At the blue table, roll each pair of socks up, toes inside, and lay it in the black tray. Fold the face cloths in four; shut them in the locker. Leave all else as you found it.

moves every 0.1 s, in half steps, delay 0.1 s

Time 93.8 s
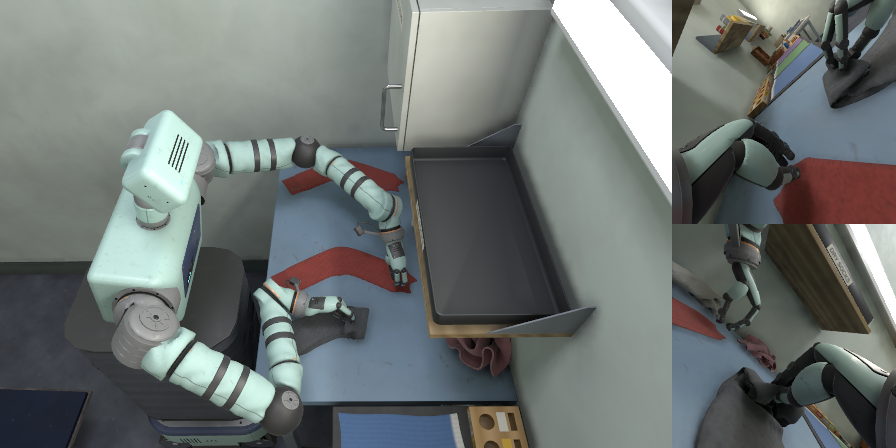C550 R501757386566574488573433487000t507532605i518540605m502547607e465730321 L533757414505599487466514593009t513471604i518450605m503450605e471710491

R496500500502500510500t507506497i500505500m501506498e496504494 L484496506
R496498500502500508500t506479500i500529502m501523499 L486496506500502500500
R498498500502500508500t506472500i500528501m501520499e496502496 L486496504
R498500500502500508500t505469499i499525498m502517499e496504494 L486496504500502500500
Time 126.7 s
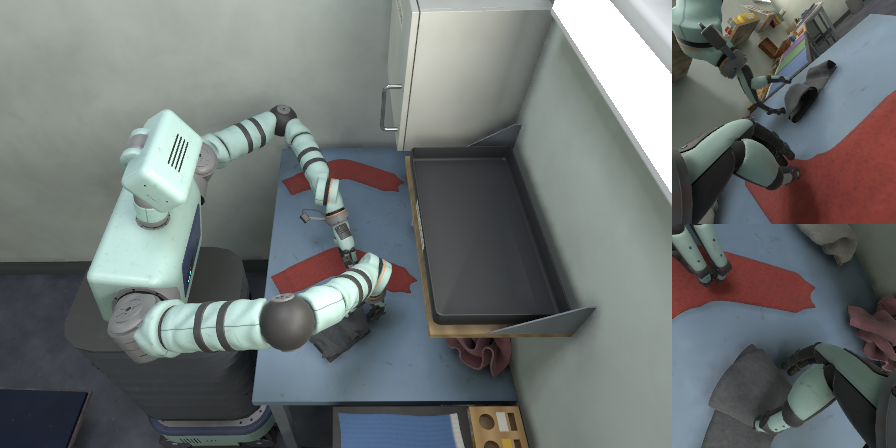C550 R508756387447583481578556528066t513500604i518579605m503579605e473668338 L500756429507599487451514586009t513471604i518450605m503450605e453705520

R492506496502500494500
R494502498
hold
hold
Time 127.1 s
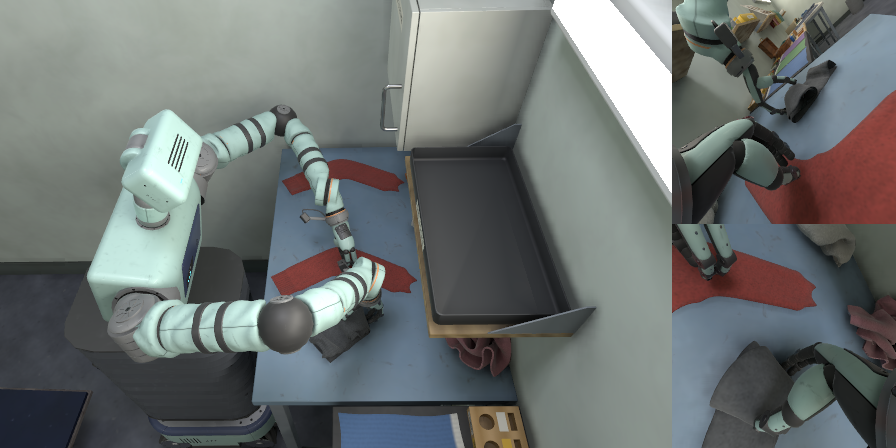C550 R507758386450585482580553528066t513500604i518579605m503579605e473667337 L500756429507599487451514586009t513471604i518450605m503450605e453705520

R496500498t500503500i500498500m500497500
R494500498500500498500t500505500i500495500m500495500
R494500498t500505500m500495500
R496502498502500498500t500505500i500495500m500495500
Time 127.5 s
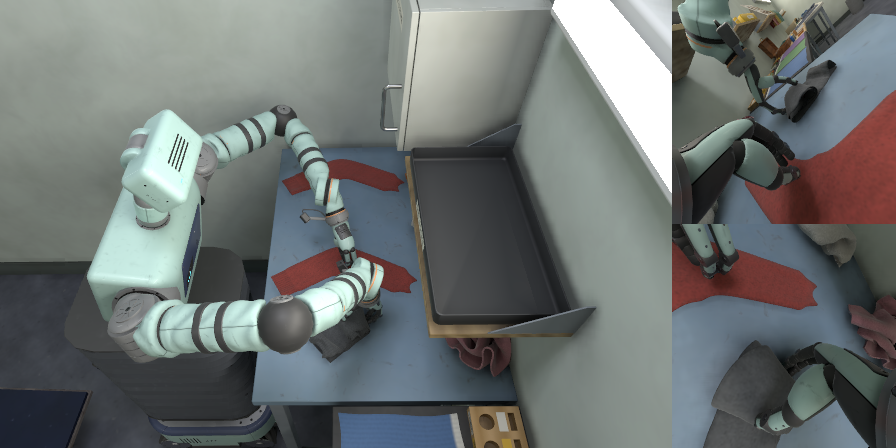C550 R506758386450585482580553528060t513503604i518576605m503576605e473667336 L500756429507599487451514586009t513471604i518450605m503450605e453705519

R496502496t500505500i500495500m500495500
R496500496500500498500t500505500i500495500m500495500
R494500498t500505500i500495500m500495500
R494502498500500498500t500505500i500495500m500495500
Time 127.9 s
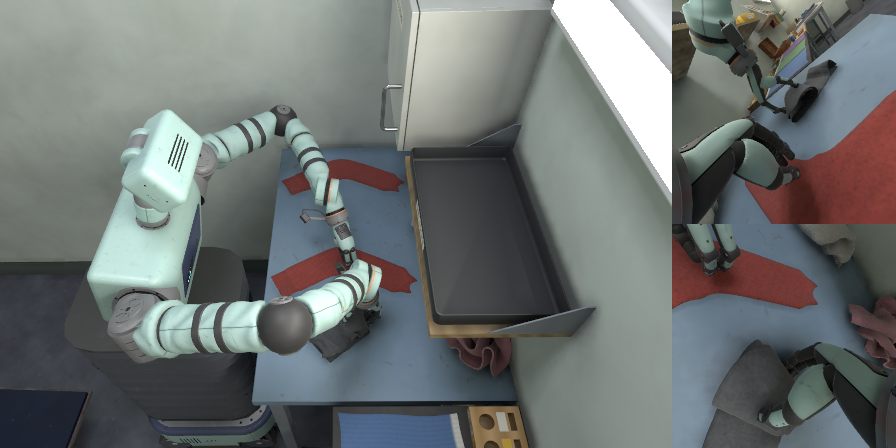C550 R506759386452586482581552529049t513508604i518570605m503570605e473667336 L500756429507599487451514586009t513471604i518450605m503450605e453705519

R496502498t500505500i500495500m500495500
R496502498502500498500i500495500m500495500
R496500498t500504500i500495500m500495500
R496498498500500498500t500504500i500495500m500495500
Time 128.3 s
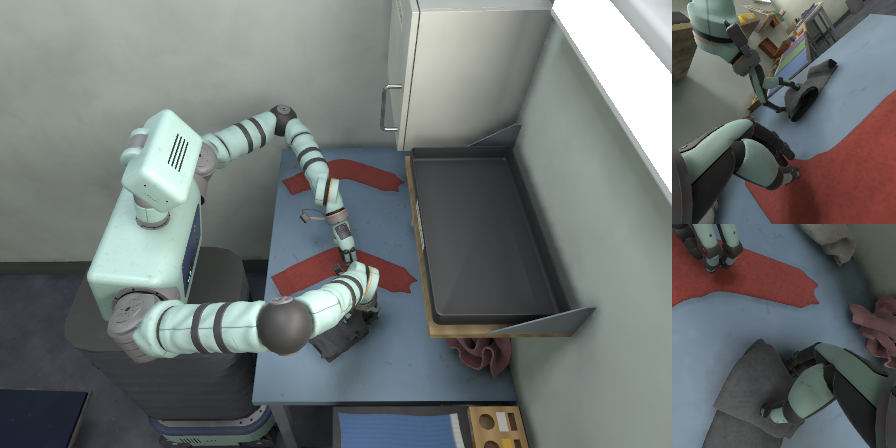C550 R505760386453586483581550529039t513513604i518564605m503564605e473667336 L500756429507599487451514586009t513471604i518450605m503450605e453705519

R496500498500500498500t500504500i500495500m500495500
Rt500504500i500495500m500495500
R498500498500500498500t500504500i500494500m500495500
R498500498t500505500i500494500m500495500
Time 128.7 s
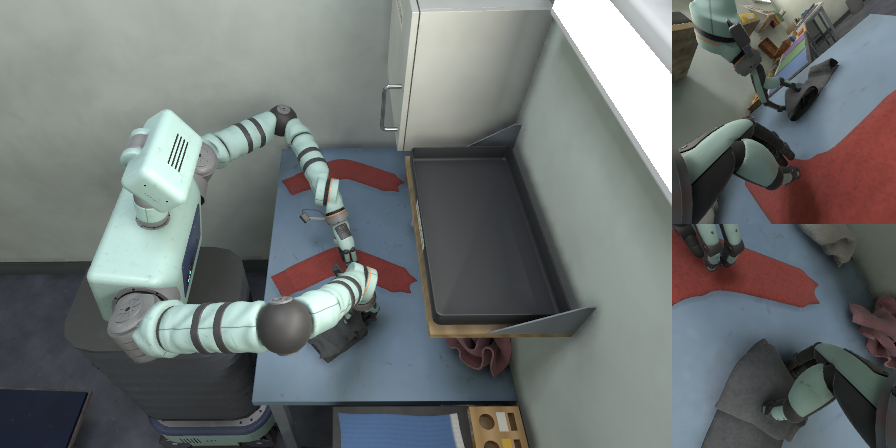C550 R505761386453587483582550529030t513516605i518559605m503559605e473667336 L500756429507599487451514586009t513471604i518450605m503450605e453705519

R496500498502500498500t500505500i500494500m500495500
Rt500505500i500494500m500495500
R496500498500500498500t500506500i500494500m500495500
R498500498500500498500t500507500i500493500m500495500
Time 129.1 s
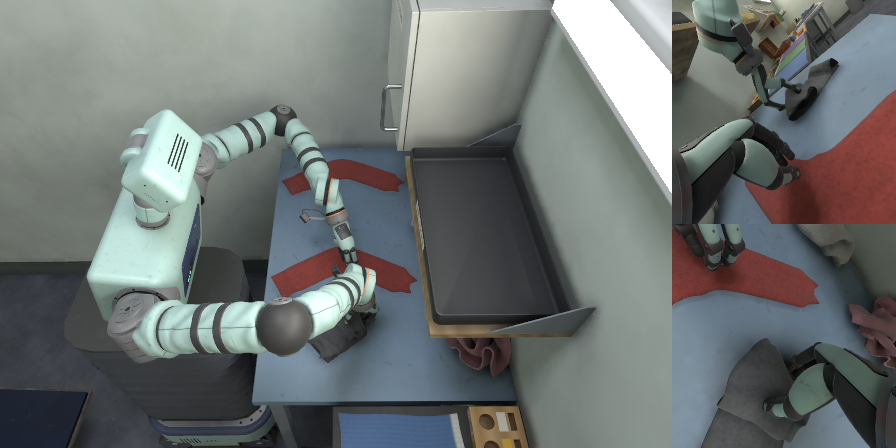C550 R505761386455588484582548529021t513519605i518552606m503554605e473667335 L500756429507599487451514586009t513471604i518450605m503450605e453705519

R498500498t500507500i500493500m500494500
R496500498t500503499i500492499m500494499
R496500498500500498500i500491499m500494500
Ri500491498m500494499
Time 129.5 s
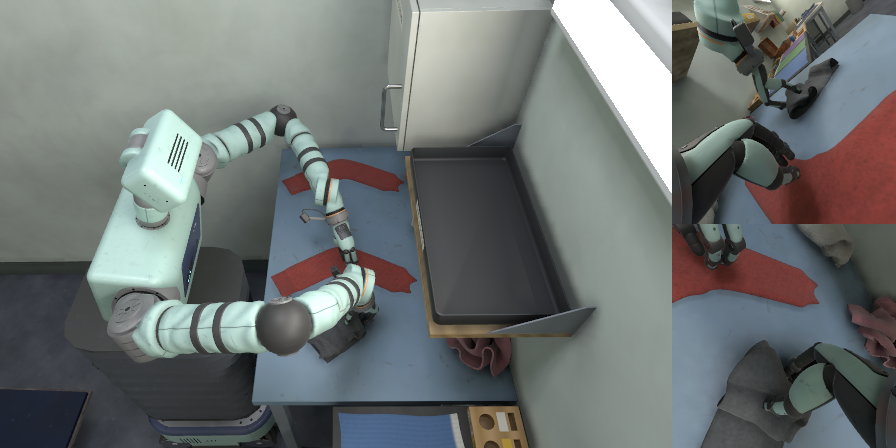C550 R505761386455588484583548530016t513519606i518547606m503548606e473667335 L500756429507599487451514586009t513471604i518450605m503450605e453705519

Rm500494499
Rm500493499
Ri499497499
Rm501494499
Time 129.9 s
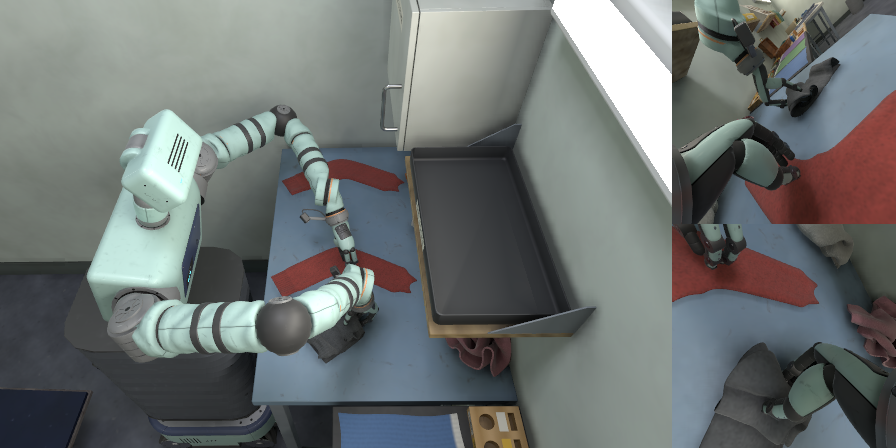C550 R505762386456588484583547529014t512516605i518542605m503543606e473666335 L500756429507599487451514586009t513471604i518450605m503450605e453705519

Rt501521496i498490496m501495497
R498498498502500498500t503534489i497481490m501491494
R498490498504498490500t505544481i497474485m501488492
R498482498508496480500i497475485
R496478498510496476500m502487493
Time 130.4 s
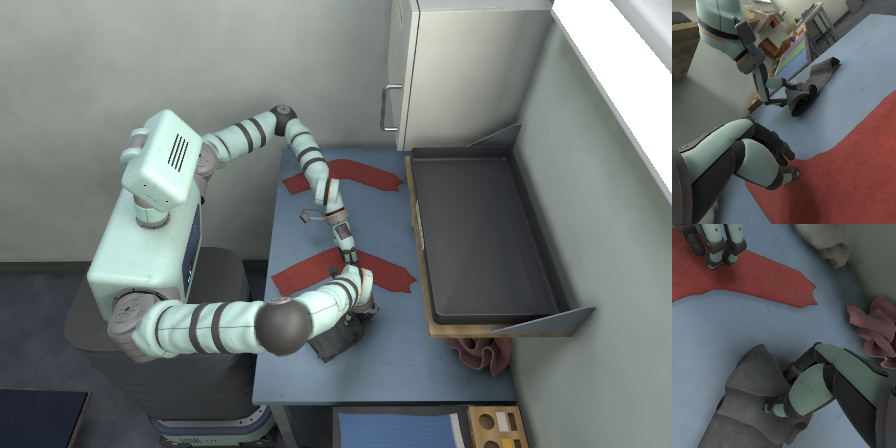C550 R505761385459590485584544531009t512519605i518540605m502541605e472665335 L500756429507599487451514586009t513471604i518450605m503450605e453705519

R496478498510496476500t506542480i496476485m502486492e488486474
R496478500510494476500t506543480m501485492e490494472
R498480498510496476500e490494474
R498480498510496476500m502484491
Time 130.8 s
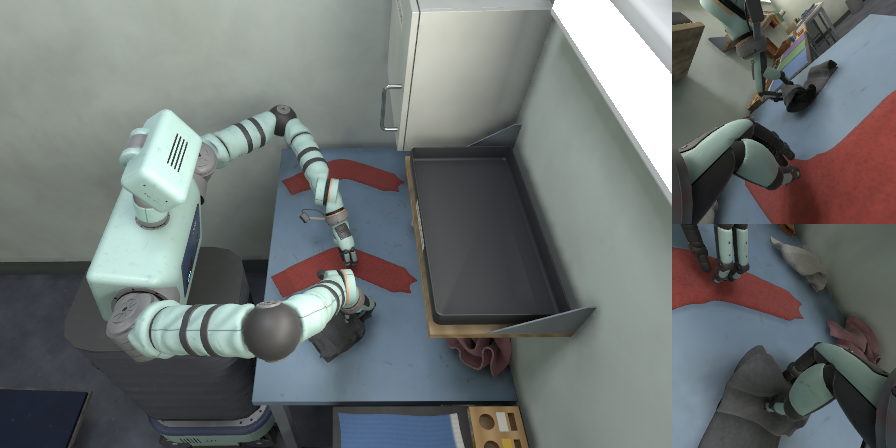C550 R505757386476597491590525537008t511519605i518539604m503542606e469660330 L500756429507599487451514586009t513471604i518450605m503450605e453705519

R496476500510494476500
R492466498510494476500t506543479
R492456494512496476500
R492452494512496476500
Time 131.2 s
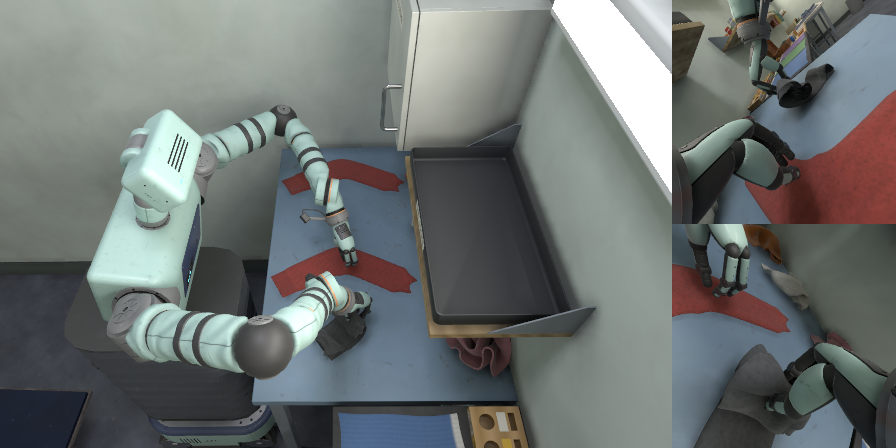C550 R505751386495600498591506541008t512520605i518540605m503542607e466660322 L500756429507599487451514586009t513471604i518450605m503450605e453705519

R492452496512496476500
R490452496512496476500
R490450496512496476500
R492452496512494476500
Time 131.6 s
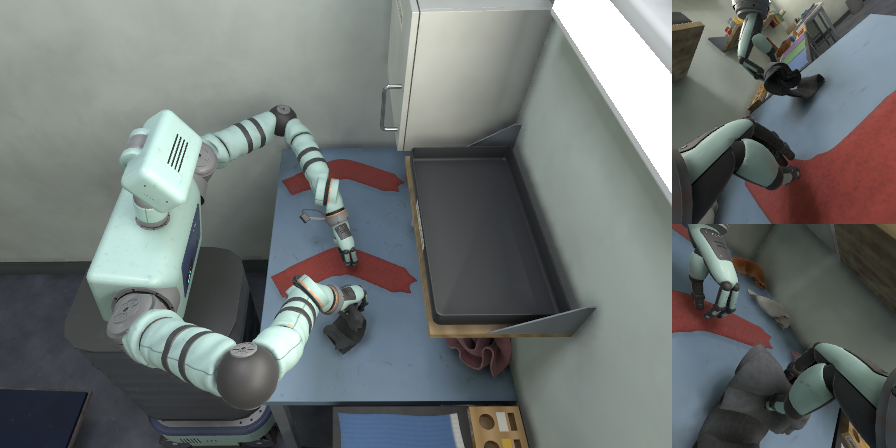C550 R504741385513599507589485543007t512521605i518540605m503542607e461661311 L500756429507599487451514586009t513471604i518450605m503450605e453705519

R492454496512494476500e478508464
R492452496512496476500m503483490e478506468
R492452496512496476500e478510466
R492452496512496476500e480516468
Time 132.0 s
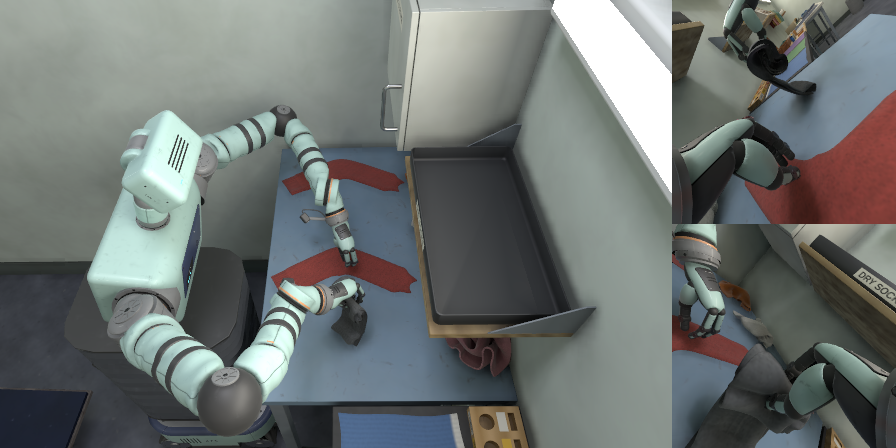C550 R503731385530594516583465544007t512521605i518541605m502542607e455662303 L500756429507599487451514586009t513471604i518450605m503450605e453705520

R492456496512496478500e482514472
R494474498508496488500
hold
hold
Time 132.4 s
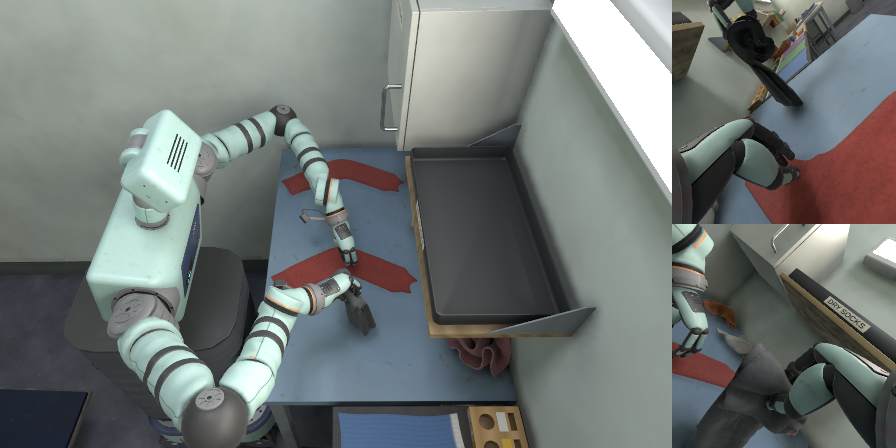C550 R503722384543587524576451543007t512521605i518541605m502542607e451664297 L500756429507599488451514586009t513471604i518450605m503450605e453704519

R498496500500500498500
R498496500
hold
hold
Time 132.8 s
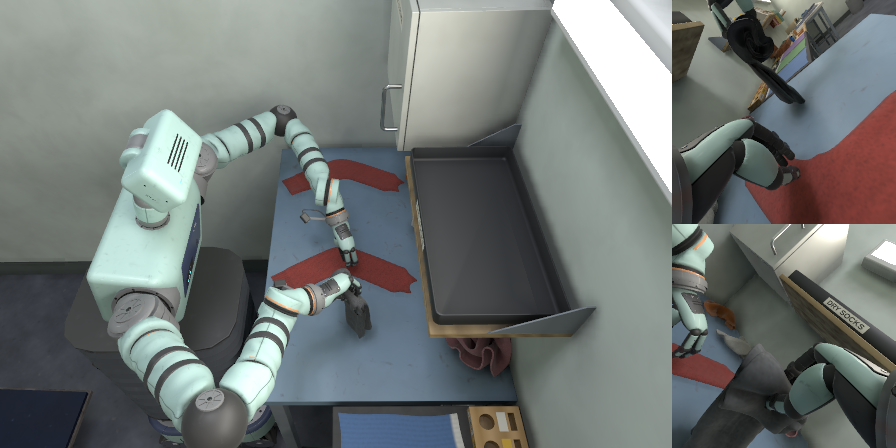C550 R503722384543587524575450543007t512521605i518541605m502542607e451664297 L500756429507599487451514586009t513471604i518450605m503450605e453705519

hold
hold
hold
hold
